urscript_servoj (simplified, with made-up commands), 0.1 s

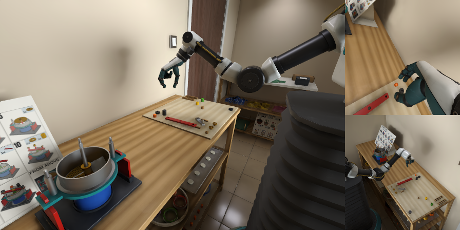R joints 47 -1 76 16 -89 -25, 642 -177 218, 0 0 -100, 87 50 0, 35, tips 15 22 125, 24 72 126, 6 71 125, -10 40 66, -22 39 59. Torso joints 389. Base. Camera 233 533 425, 44 -80 -41, -87 -49 2
servoj([0.8242, -0.0182, 1.3283, 0.2822, -1.5542, -0.4349])
rq_move(163)
set_thumb([0.015, 0.022, 0.125])
set_index([0.024, 0.072, 0.126])
set_middle([0.006, 0.071, 0.125])
set_ring([-0.010, 0.040, 0.066])
set_little([-0.022, 0.039, 0.059])
set_torso([0.389])
set_base([0.000, 0.000, 0.0000])

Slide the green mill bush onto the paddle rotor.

servoj([0.8322, 0.0091, 1.2997, 0.3146, -1.5391, -0.4430])
rq_move(164)
set_index([0.023, 0.072, 0.125])
set_little([-0.021, 0.039, 0.059])
set_base([0.009, -0.021, -0.0541])
